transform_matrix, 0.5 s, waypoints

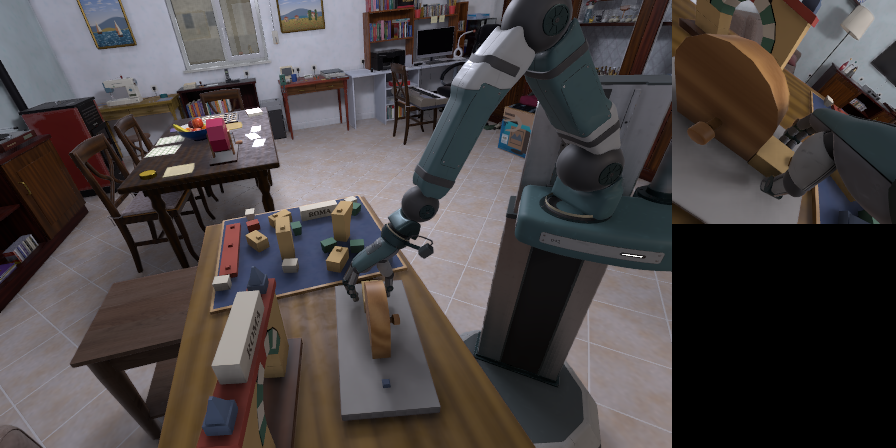R 387 -371 47, 9 5 -99, 51 -86 0, 56, tips 15 11 125, 21 82 126, 5 83 126. Base. Camera 885 -130 589, -72 -45 -53, -48 87 -9
matrix: 0.854 0.513 0.093 0.387 0.510 -0.859 0.054 -0.371 0.108 0.001 -0.994 0.047; gripper: 0.056; thumb: 0.015 0.011 0.125; index: 0.021 0.082 0.126; middle: 0.005 0.083 0.126
base: 0.000 0.000 0.000

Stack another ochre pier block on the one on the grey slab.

matrix: 0.881 0.460 0.108 0.377 0.457 -0.888 0.054 -0.393 0.121 0.002 -0.993 0.102; index: 0.021 0.083 0.125
